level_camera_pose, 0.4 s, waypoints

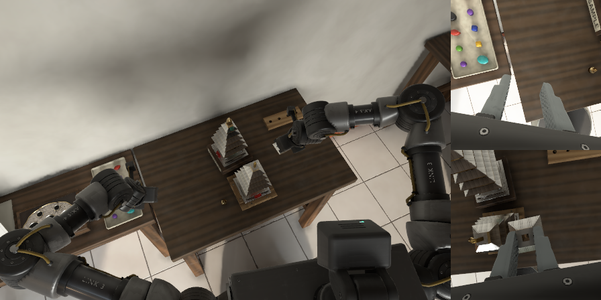R 185 1015 571, -18 92 34, 89 0 47, 21. L -279 1042 396, 1 93 36, 100 0 -4, 40. Base. Camera 2095, -1 88 47, 100 2 0
R546754393482592534589500547021 L430761349501593536600500496040 B500500500

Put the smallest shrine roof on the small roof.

R526758374485592535591500540000
